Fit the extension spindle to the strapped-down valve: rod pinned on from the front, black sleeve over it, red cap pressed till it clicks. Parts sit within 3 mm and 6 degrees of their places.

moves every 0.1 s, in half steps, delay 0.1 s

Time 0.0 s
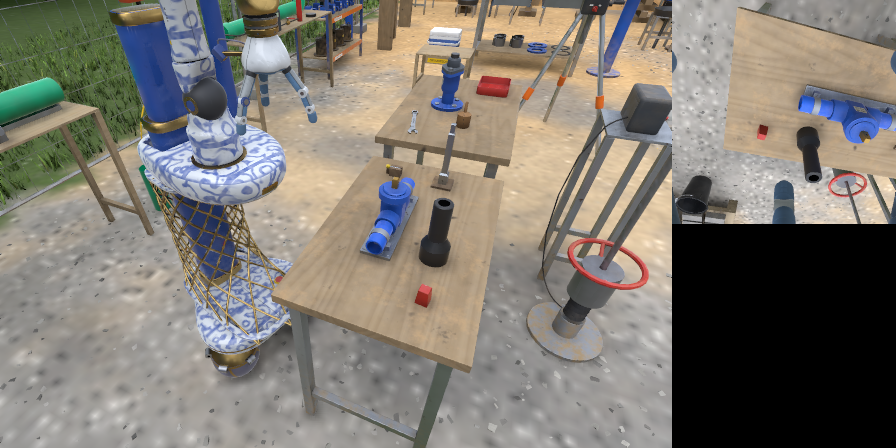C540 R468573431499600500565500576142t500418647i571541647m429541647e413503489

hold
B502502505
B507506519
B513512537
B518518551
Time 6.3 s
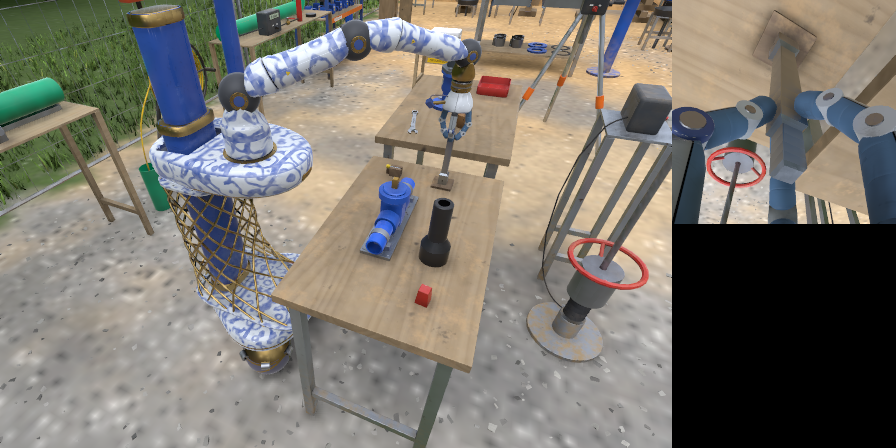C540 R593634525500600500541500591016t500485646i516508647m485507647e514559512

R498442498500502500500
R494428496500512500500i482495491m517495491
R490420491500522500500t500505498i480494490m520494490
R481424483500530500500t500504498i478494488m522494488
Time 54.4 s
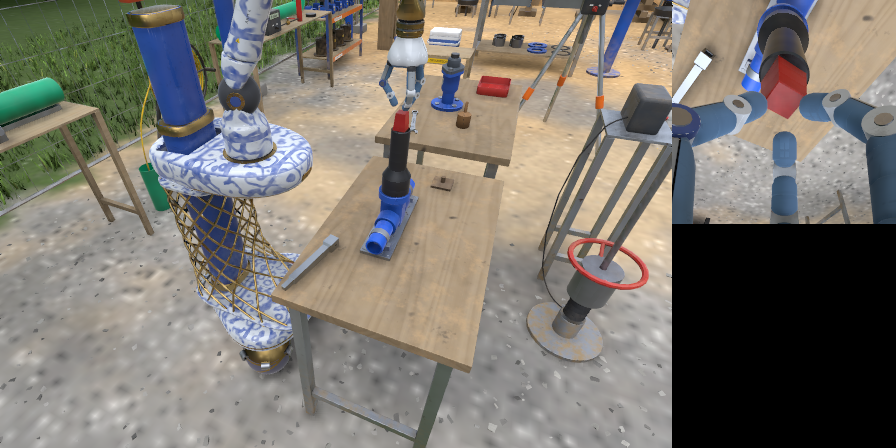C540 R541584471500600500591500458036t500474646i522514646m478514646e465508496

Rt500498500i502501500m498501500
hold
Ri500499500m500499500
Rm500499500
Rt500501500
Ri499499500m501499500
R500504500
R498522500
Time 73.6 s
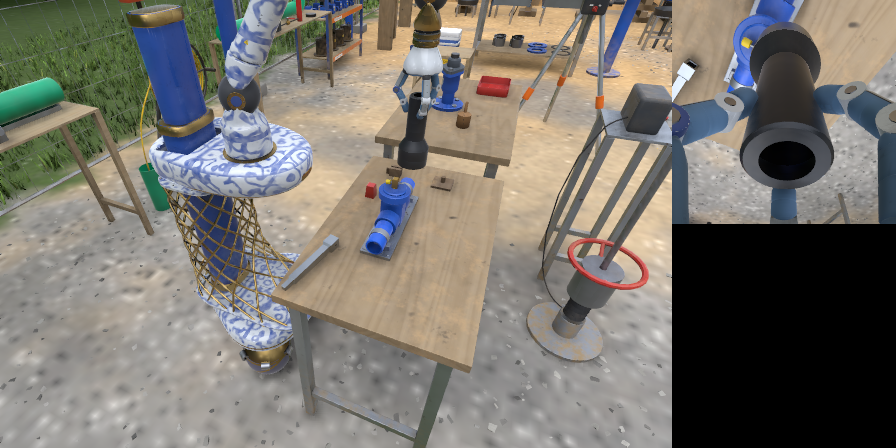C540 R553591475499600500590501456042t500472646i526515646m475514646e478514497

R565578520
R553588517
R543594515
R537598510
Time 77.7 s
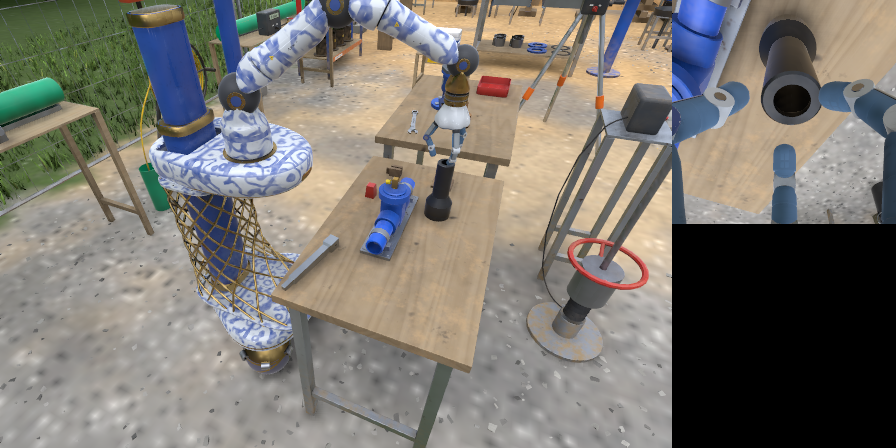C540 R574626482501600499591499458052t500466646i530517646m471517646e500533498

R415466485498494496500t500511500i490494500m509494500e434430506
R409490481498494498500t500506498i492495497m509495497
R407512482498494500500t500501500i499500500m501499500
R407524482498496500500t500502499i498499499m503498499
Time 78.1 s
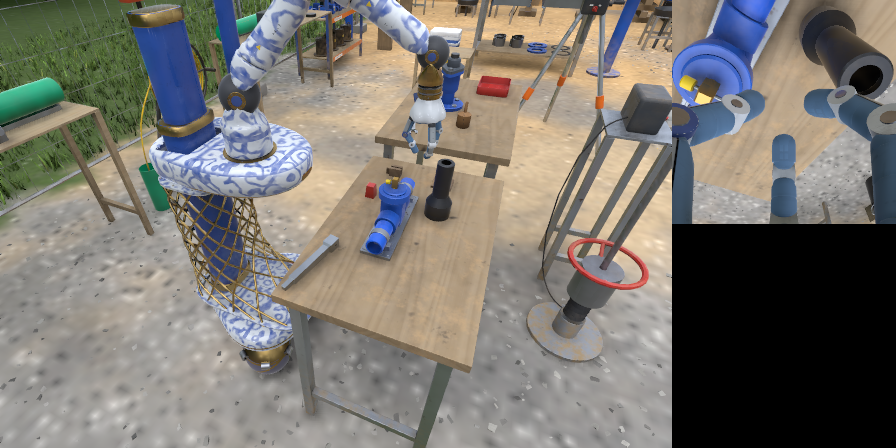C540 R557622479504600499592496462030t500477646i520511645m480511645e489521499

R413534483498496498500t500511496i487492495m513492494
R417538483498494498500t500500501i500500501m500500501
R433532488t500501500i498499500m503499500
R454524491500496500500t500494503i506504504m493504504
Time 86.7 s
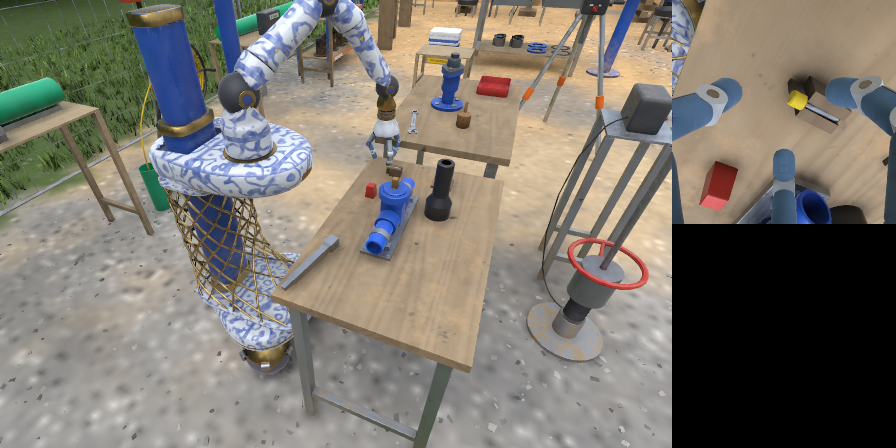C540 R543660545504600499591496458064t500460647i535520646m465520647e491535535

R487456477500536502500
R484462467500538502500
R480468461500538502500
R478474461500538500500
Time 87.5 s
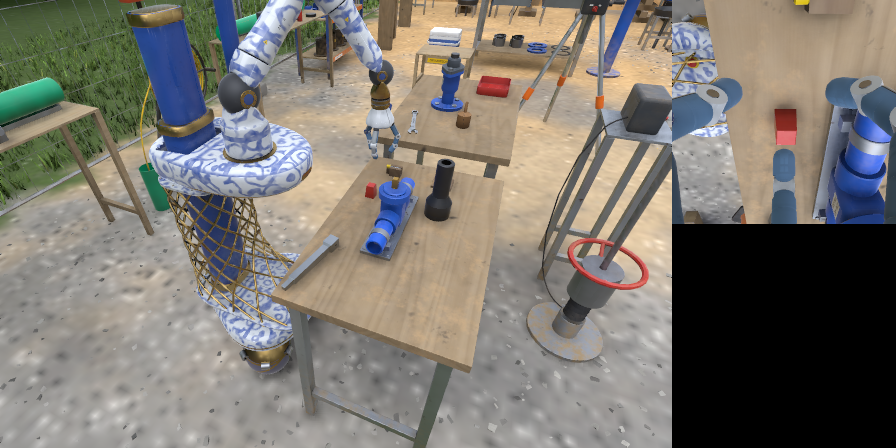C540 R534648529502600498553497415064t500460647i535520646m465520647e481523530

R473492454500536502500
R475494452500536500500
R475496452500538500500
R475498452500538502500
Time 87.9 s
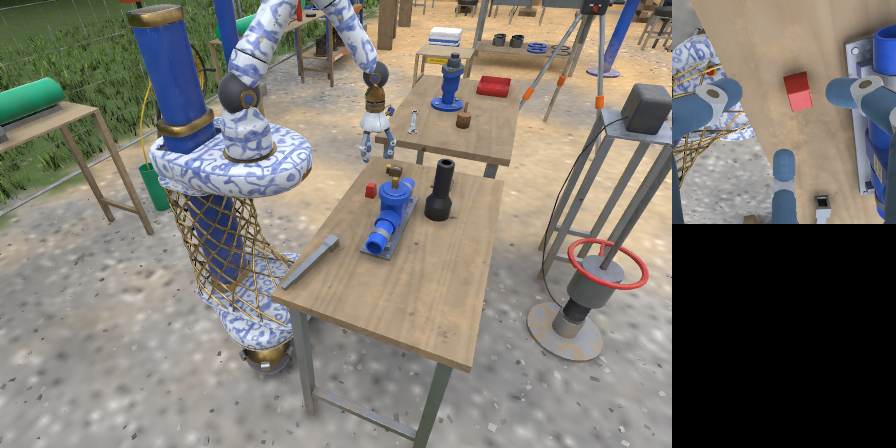C540 R529647520501600498530498405064t500460647i535520646m465520647e479520527

R477500453500536502500
R475502452500536502500
R473502452500538500500
R475502452500536500500
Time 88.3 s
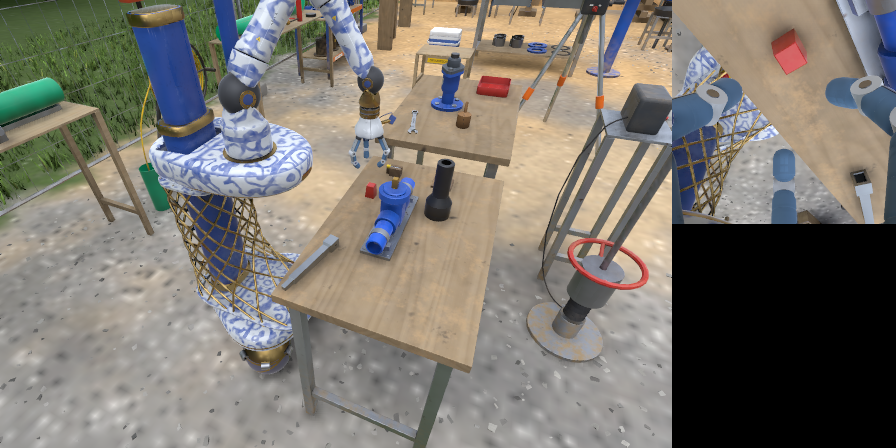C540 R522647508499600498498498400064t500460647i535520646m465520647e478518523

R475504450500538500500
R475506452500538502500
R473506452500536502500
R475506452500536500500
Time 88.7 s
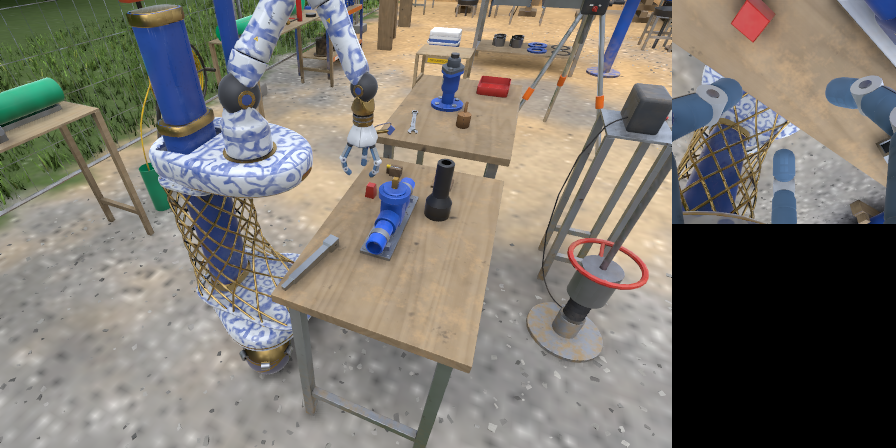C540 R517648497498600499469499405064t500460647i535520646m465520647e479517519

R475506452500538500500
R473508452500538502500
R475508454500536500500
R475508454500536500500
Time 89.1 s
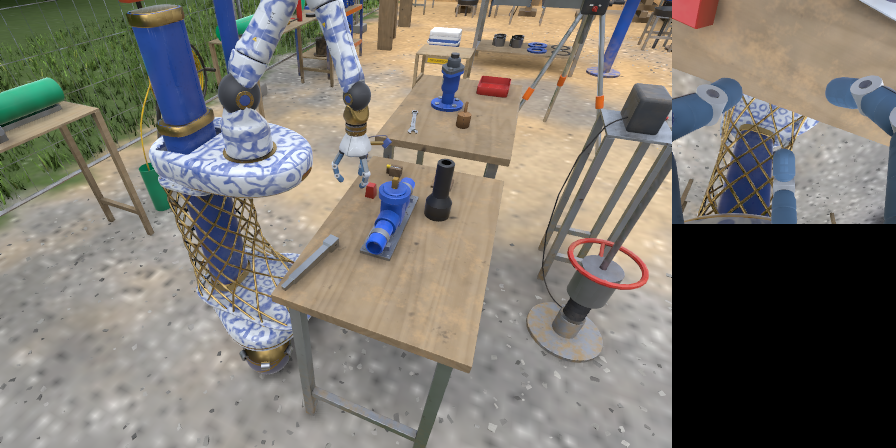C540 R511650487498600500443499418064t500460647i535520646m465520647e481517514

R475508452500536500500
R473510452500538500500
R473510452500538500500
R475508452500536500500
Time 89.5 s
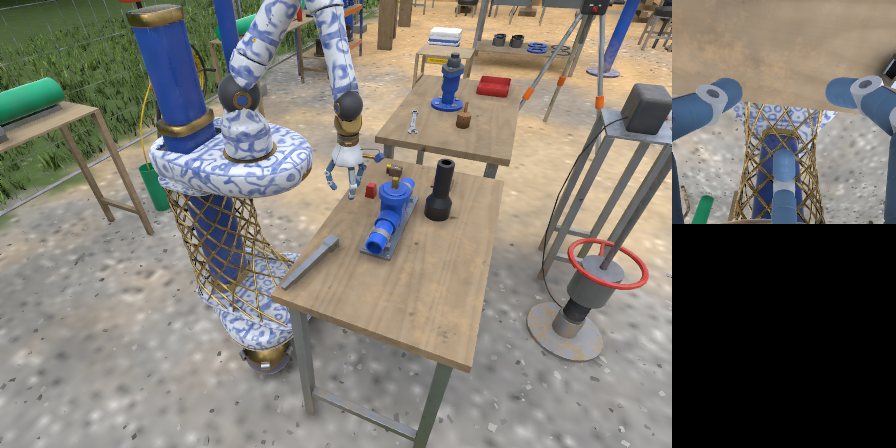C540 R505652477498600501422499437064t500460647i535520646m465520647e484518508

R473508452500536502500e517510479
R473510454500538502500e517512479
R475512454500538500500e516510471
R475510452500536500500e514510469
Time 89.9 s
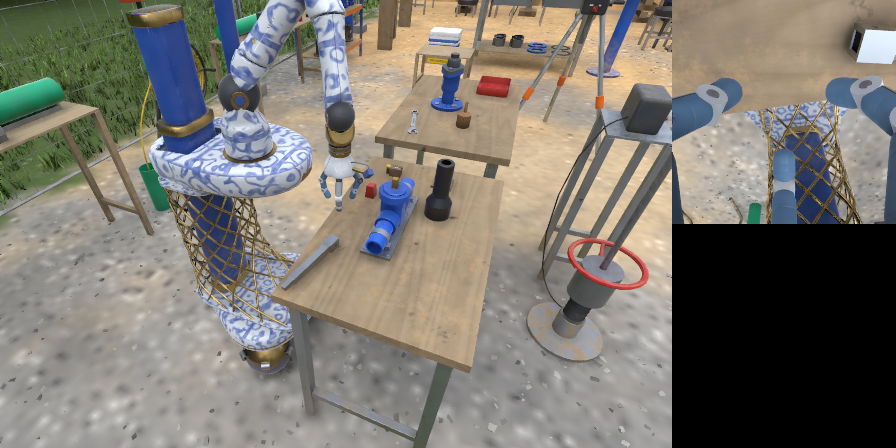C540 R500654467498600502407499463064t500460647i535520646m465520647e487520501

R473510452500536500500e514510467
R473510454498536500500e514510467
R473510454500538500500e514512467
R475508456500534500500
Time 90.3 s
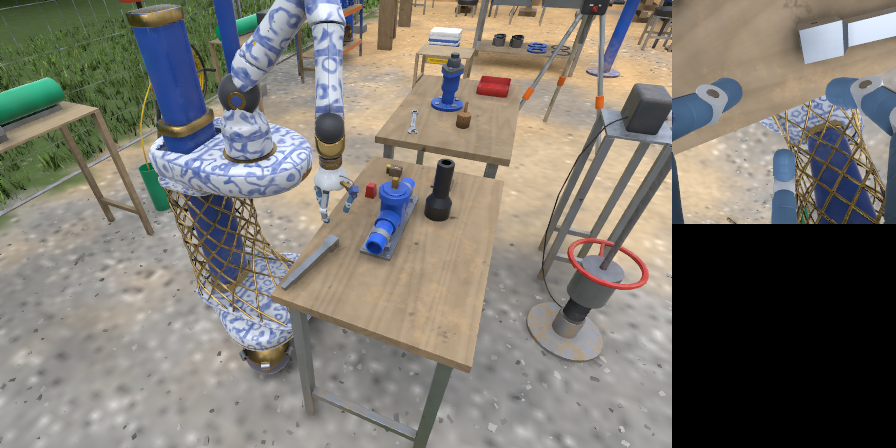C540 R494656456499600503400499491064t500460647i535520646m465520647e490523494

R486504473500520500500
hold
R500500500
R500500500498500500500
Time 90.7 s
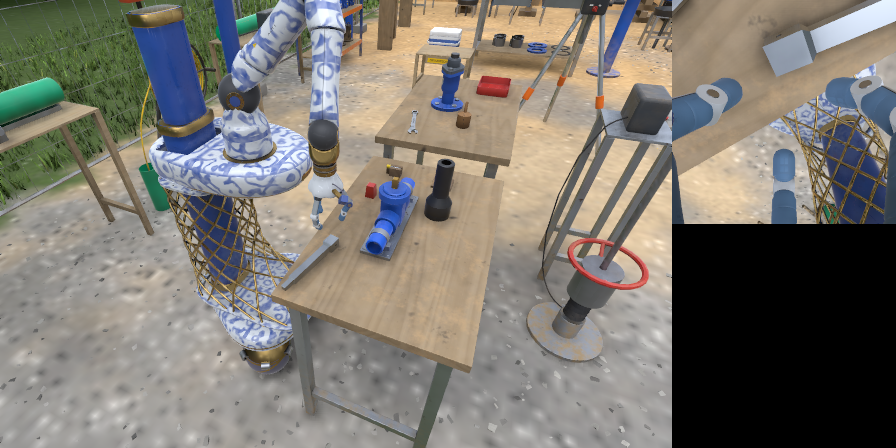C540 R492657453499600503400499500064t500460647i535520646m465520647e491524491

hold
hold
R489504481500516500500
R478510461500532500500
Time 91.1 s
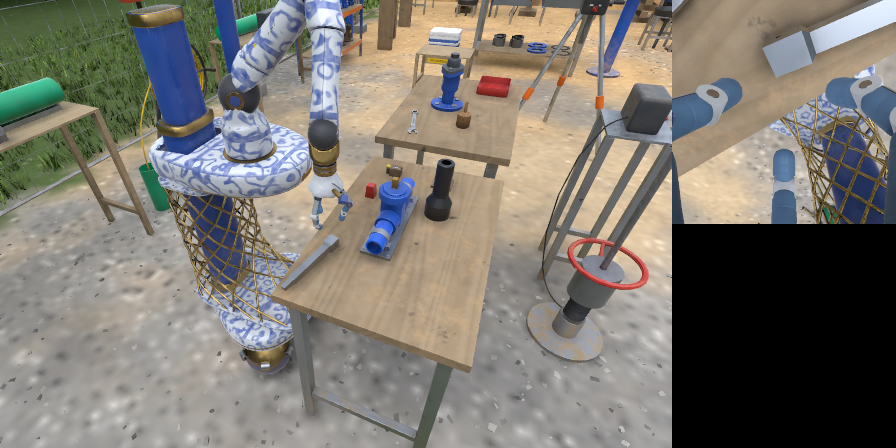C540 R491657451499600502400499505064t500460647i535520646m465520647e491524490

R473510452502538498500
R473510452500538498500
R473510454500536500500
R475510454500536500500
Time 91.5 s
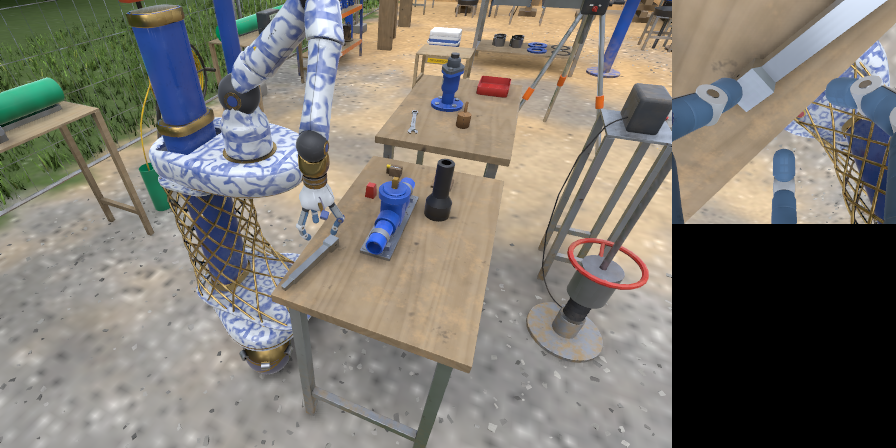C540 R486660442501600503405500530064t500460647i535520646m465520647e493527483

R475508454500538498500
R473508456500536500500
R480506463498528500500
R486506473498520500500
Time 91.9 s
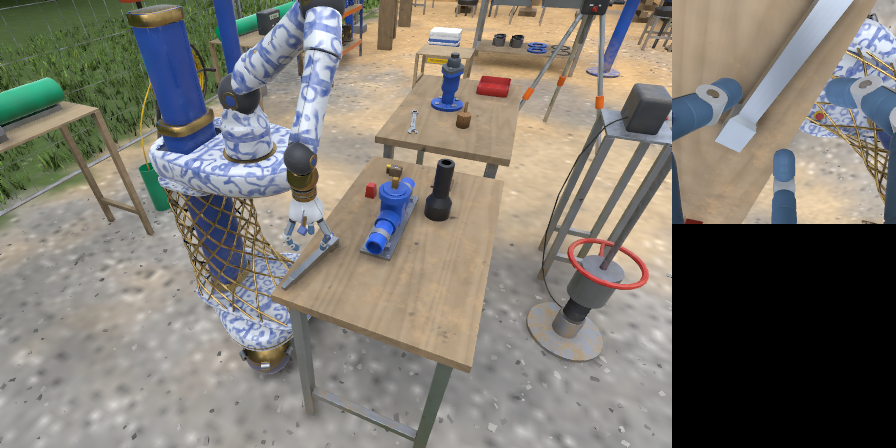C540 R480662431502600503418500557064t500460647i535520646m465520647e495533473

R491502487500512500500
hold
hold
R504522504
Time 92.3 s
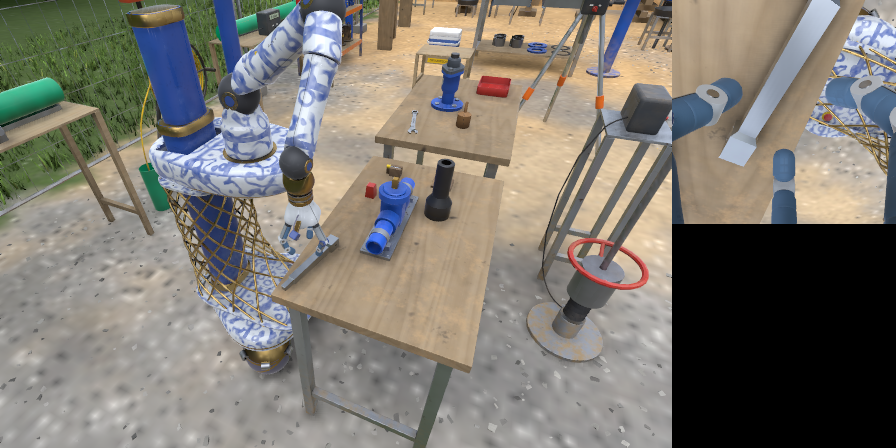C540 R479662430502600503421500561064t500460647i535520646m465520647e495534472

R508546506500500498500e519532479
R508556504e520540473
R504552502
R500540502500500500500
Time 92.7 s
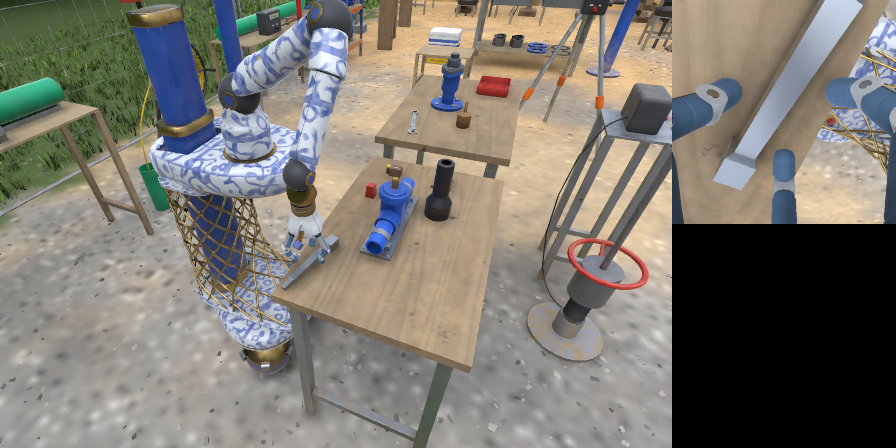C540 R480673431503600503421500561064t500460647i535520646m465520647e499542466

R500526502
R500512500
hold
hold
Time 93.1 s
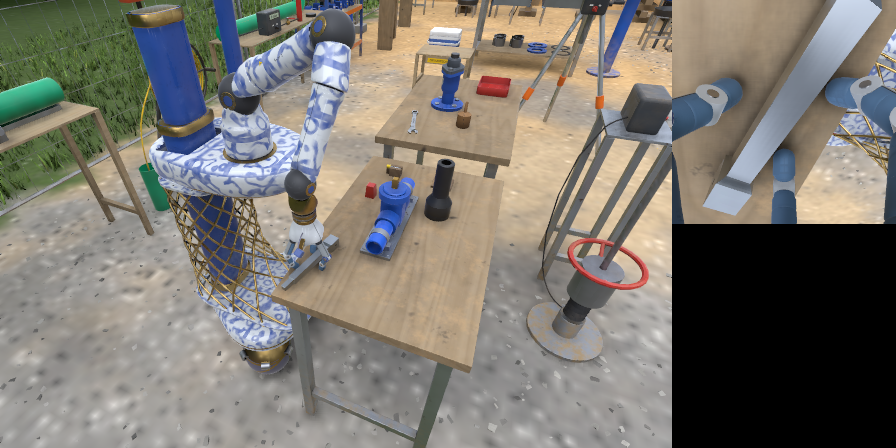C540 R480677431503600503421500561064t500460647i535520646m465520647e500544464

Rt500503500i498499500m502498500
Rt500505500i496498500m504497500
Rt500505500i496498500
Rt500505500i496498500m505498500
Rt500505500i496498500m505498500
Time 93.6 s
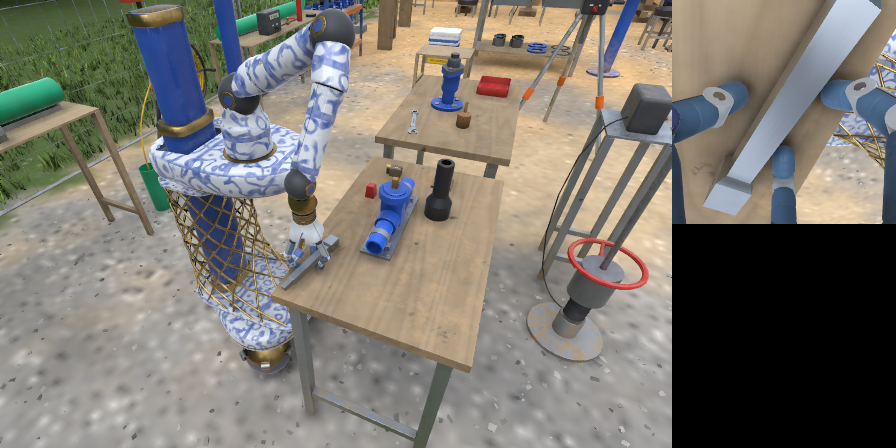C540 R480677431503600503421500561055t500465647i531518646m469518647e500544464

Rt500505500i496498500m504498500
Rt500505500i496498500m504497500
Rt500505500i496498500m504497500
Rt500505500i496498500m504497500
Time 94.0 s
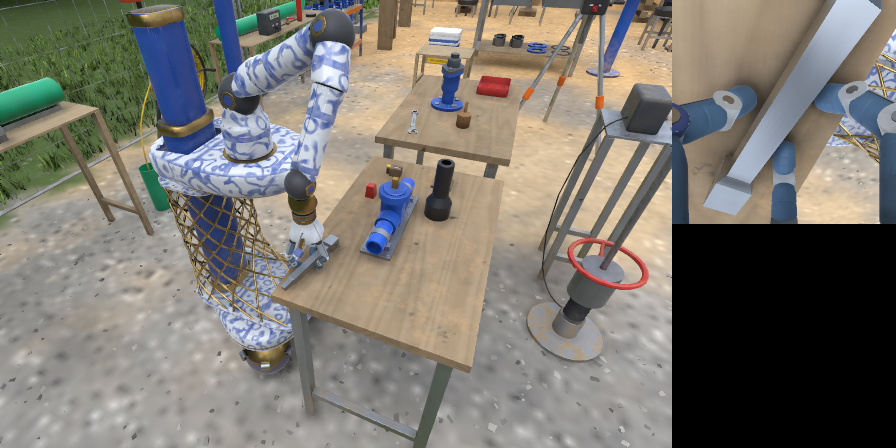C540 R480677431503600503421500561043t500472647i526515646m474515647e500544464

Rt500505500i496498500m504498500
Rt500505500i496497500m504498500
Rt500505500i496497500m504498500
Rt500505500i496497500m504498500
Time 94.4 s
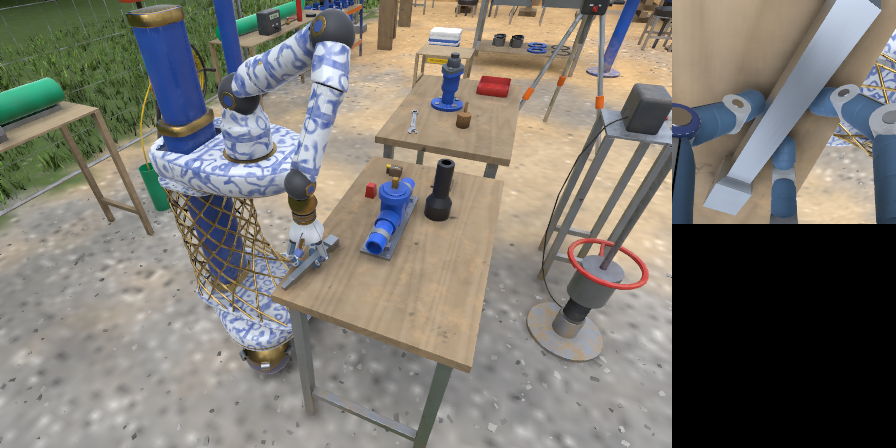C540 R480677431503600503421500561032t500478647i522512646m479512647e500544464

Rt500500499i496498500m505497500
Rt500499500i499500500
Ri501500500m505497500
Rm505496500
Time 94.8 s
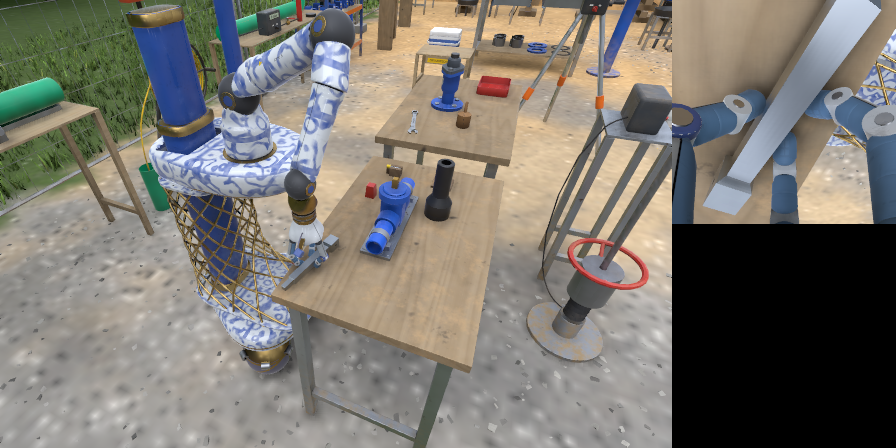C540 R480677431503600503421500561029t500477647i519512647m482511647e500544464

Rm505496499
Rm506495499
Rt500501499m506495499
Rm506495499
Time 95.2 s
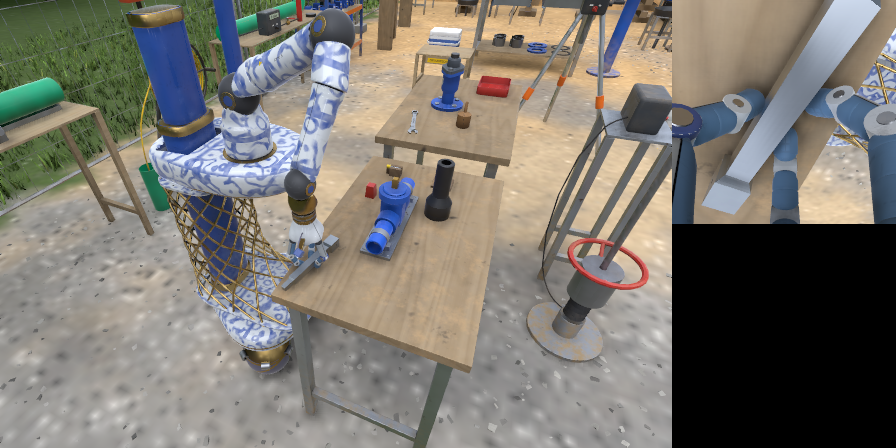C540 R480677431503600503421500561027t500476647i521512647m487509648e500544464

Rm504496499
Rt500513495i487493494m513491491
Rt500523489i475486485m524484481
Rt500530483i469482477m530480472
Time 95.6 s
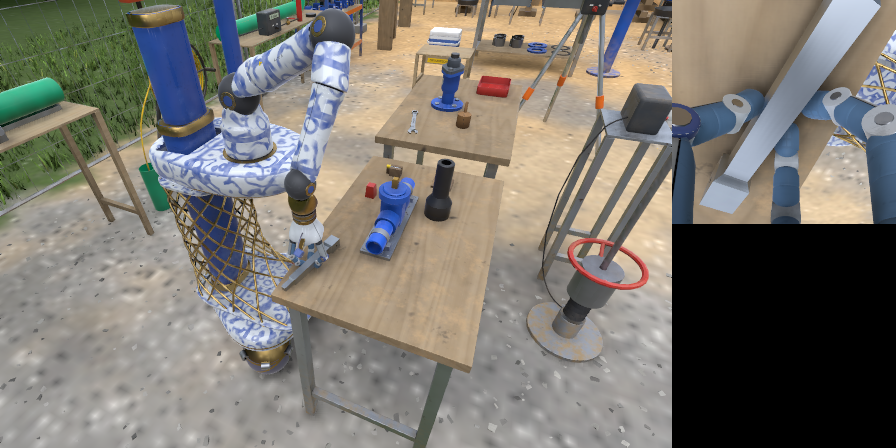C540 R481677431503600503421500561014t500478646i511509643m496508644e500544464

Rt500529483i480484484m522479479
Rt500528484i480485484m523480478
Rt500528485
hold
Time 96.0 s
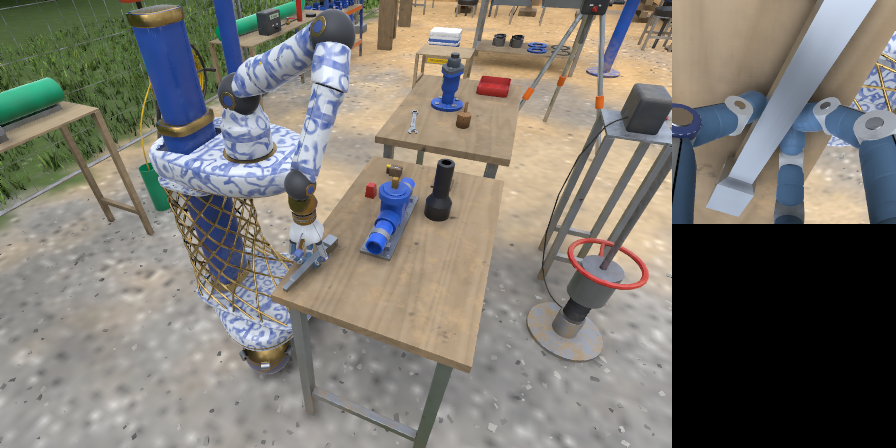C540 R480677431503600503421500561012t500478646i509508641m498508643e500544464

hold
hold
R500496500
hold
hold
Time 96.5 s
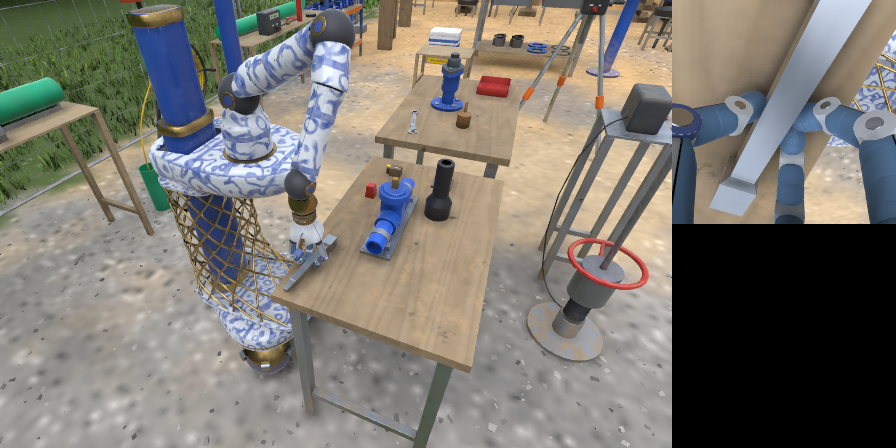C540 R480677431503600503421500561012t500479646i509508642m498508643e500544464

hold
R502472500
R504450500502496498500
R512456503504484492500
R524470505507472486500
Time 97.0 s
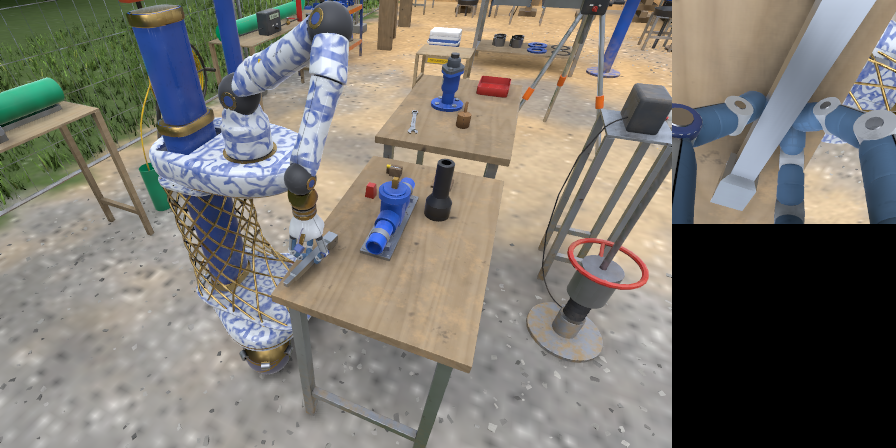C540 R481670431504600504419501559012t500478646i509508642m498508643e497538467

R528476506507468482500
R528478508507466482500
R527480510507466482500
R529480510507468480500m521479478
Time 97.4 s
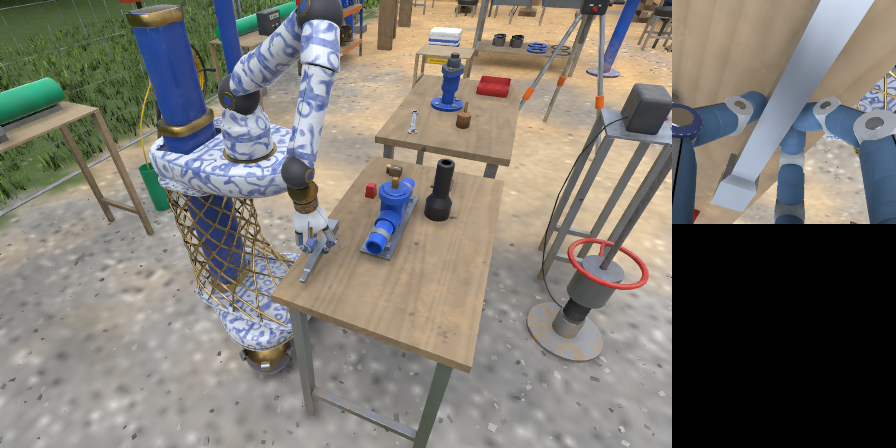C540 R487666432513599510409508540012t500478646i509508642m498508643e493535465

R529476510507470480500
R527476512505470480500
R527476512505468478500
R527476514505468476500
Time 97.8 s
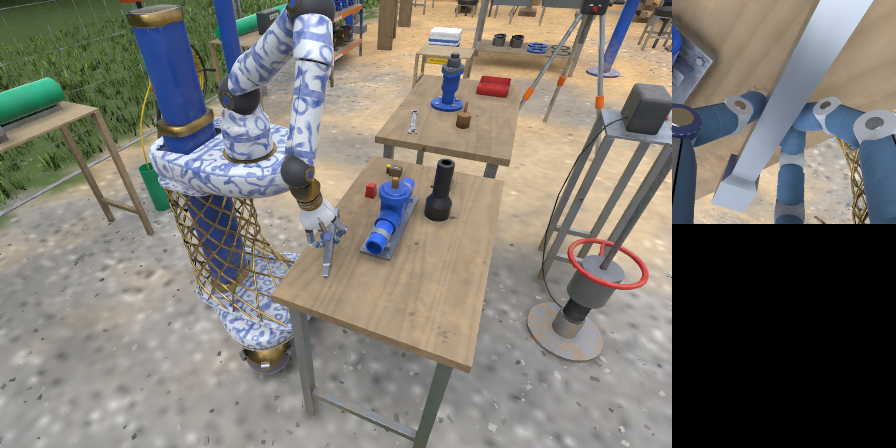C540 R495661436525595520404523515012t500478646i509508642m498508643e488532462

R527474514505470476500e488494491
R529474514503472478500e490496491
R529474514503472476500e487494489
R525472514503470476500
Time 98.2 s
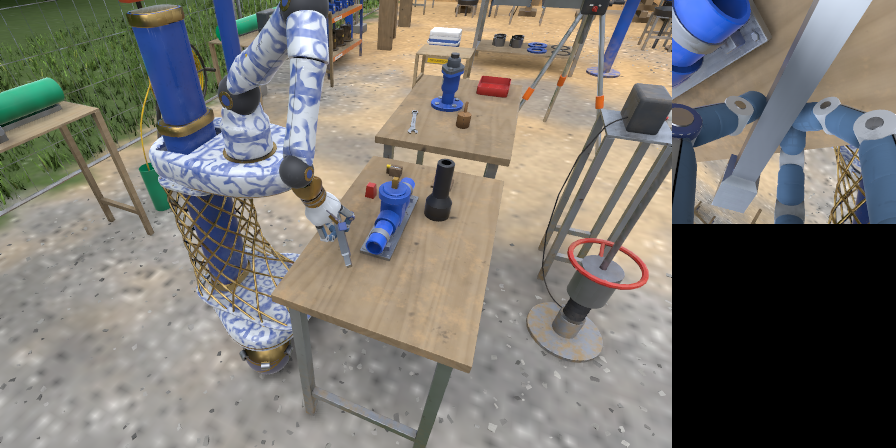C540 R501655439535589530408539493012t500479646i509508642m498508643e485530460

R525472516501472476500
R525472516502472474500m520478478
R525470516502472474500
R525470514502472474500
